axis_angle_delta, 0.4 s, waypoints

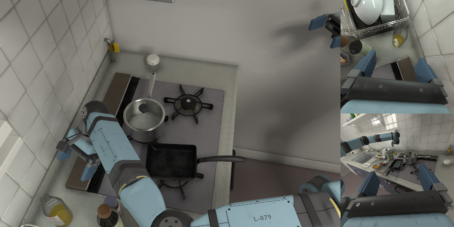R 483 -92 412, 21 97 -7, 98 -22 -4, 94. L 605 756 220, -20 63 -75, 95 30 0, 94. Camera 124 743 975, 51 -34 -79, -56 -83 0

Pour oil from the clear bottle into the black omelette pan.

right position: 0.0 0.0 0.0
left position: -0.9 2.2 0.2; rotation: 0.66 0.06 0.75 5.7
